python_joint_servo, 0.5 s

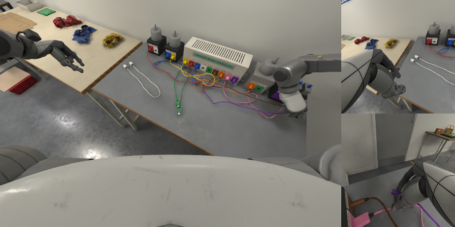R joints 82 85 -118 92 -92 90 18, 398 -603 876, 6 -42 -91, -98 -18 2, 1, tips 18 38 122, 19 63 123, 7 48 68, -11 47 60. L joints 114 107 -123 116 -94 35 -125, 529 389 1050, 9 -33 -94, -97 -26 0, 11, tips 15 -31 135, 17 -70 136, 7 -47 81, -11 -43 72. Torso joints 708. Base. Head 0 62. Camera 119 -1 1387, 47 0 -88, 0 -100 0
right.servo_j([1.439, 1.482, -2.064, 1.610, -1.604, 1.574, 0.322])
right.gripper.move(0.001)
right.move_thumb(0.018, 0.038, 0.122)
right.move_index(0.019, 0.063, 0.123)
right.move_middle(0.007, 0.048, 0.068)
right.move_ring(-0.011, 0.047, 0.060)
left.servo_j([1.990, 1.871, -2.141, 2.029, -1.641, 0.618, -2.187])
left.gripper.move(0.011)
left.move_thumb(0.015, -0.031, 0.135)
left.move_index(0.017, -0.070, 0.136)
left.move_middle(0.007, -0.047, 0.081)
left.move_ring(-0.011, -0.043, 0.072)
torso.move(0.708)
base.move(0.000, 0.000, 0.000)
head.move(-0.001, 1.081)

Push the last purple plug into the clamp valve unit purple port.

right.servo_j([1.552, 1.455, -2.089, 1.802, -1.896, 1.680, 0.091])
right.gripper.move(0.000)
right.move_thumb(0.020, 0.052, 0.116)
right.move_index(0.021, 0.051, 0.117)
right.move_middle(0.007, 0.049, 0.067)
left.move_index(0.016, -0.070, 0.136)
left.move_middle(0.007, -0.047, 0.080)
